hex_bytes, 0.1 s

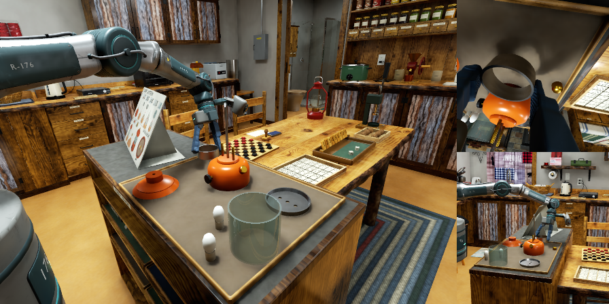R -56 317 829, 23 90 -36, 84 0 53, 80. Camera 388, -2 37 93, 100 5 0

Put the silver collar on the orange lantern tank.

7BB8157D98008008002AA
